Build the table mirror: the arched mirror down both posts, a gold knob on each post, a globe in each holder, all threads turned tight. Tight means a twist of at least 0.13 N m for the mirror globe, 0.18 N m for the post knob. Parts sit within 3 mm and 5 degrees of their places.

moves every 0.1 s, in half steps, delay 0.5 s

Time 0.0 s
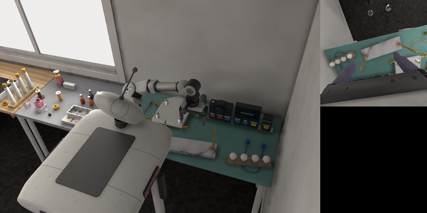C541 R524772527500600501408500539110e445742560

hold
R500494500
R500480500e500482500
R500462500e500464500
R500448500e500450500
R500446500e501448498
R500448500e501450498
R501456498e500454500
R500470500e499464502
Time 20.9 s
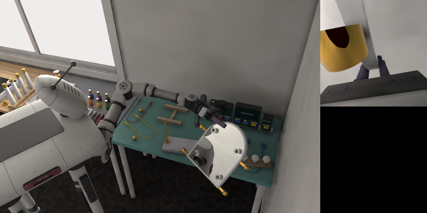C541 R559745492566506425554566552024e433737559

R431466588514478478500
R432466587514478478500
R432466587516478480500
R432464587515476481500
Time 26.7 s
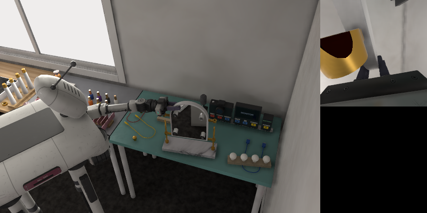C541 R509767553596488474526498597024e364780560

hold
hold
R500502500
R500508500
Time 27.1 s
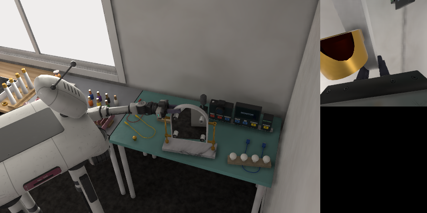C541 R509771553596488474526498597024e364784559

R500516500
R500518500497502498500
R500520500
R500522497
R500522497
R500520497497502500500
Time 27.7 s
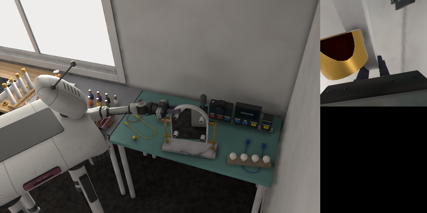C541 R509772553596489474526498596024e364785559

R498516499
R500514497
R500510497
R500506497
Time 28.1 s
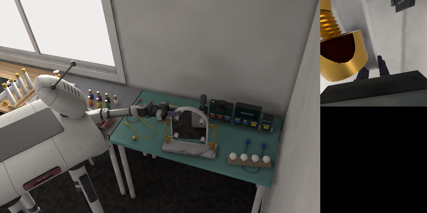C541 R509777553596488474526498596024e364789558

hold
hold
hold
hold
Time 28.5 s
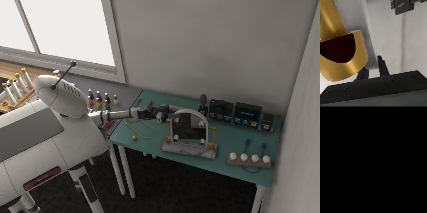C541 R509781553596488474526499597024e364791558

hold
R500504497499502502524
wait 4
R500500503
hold
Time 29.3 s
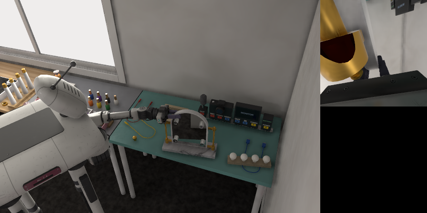C541 R509781553596488474526499597024e364792558

hold
R488502503
R465504508e469508481
R444506517502500501500e449502470
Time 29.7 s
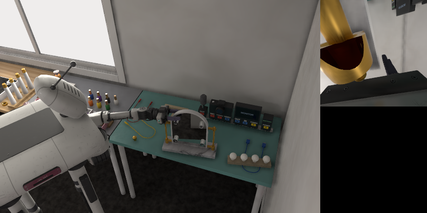C541 R509782553596489473527499596048e364791558

R430508521e440490466
R423510521508504506497e436464468
R421512519516512512497
R426514520526522518500
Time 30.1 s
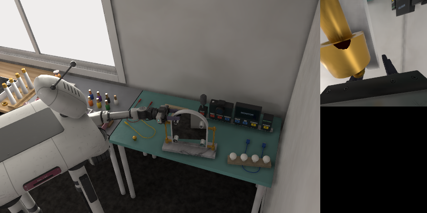C541 R507782554596489473527499596048e362791556

R431520517534532524500
R435528515542538531500
R433536514545538533500
R428550514547534537500
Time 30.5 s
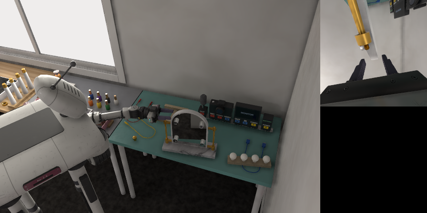C541 R492784558595494470530495595048e350786550

R421566517549528538500
R416578516548526540500
R414586516543524542500
R414588516538522545500
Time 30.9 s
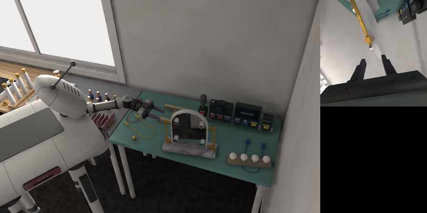C541 R478789561584523452553480583045e348765551

R415586517537524547500e519444495
R420580518536524548500e516474502
R428576520537520547500e508500506
R436568523539514544500e503508505
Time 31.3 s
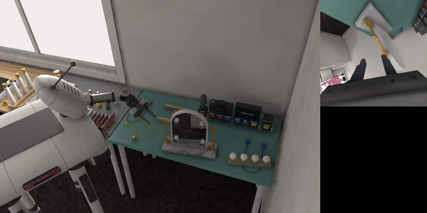C541 R464802563567555450571473566045e349752549

R445562525545510540500e505500504
R455556525546506536500e505500504
R467554522545504530500e507510508
R478546518536504523500e507516511
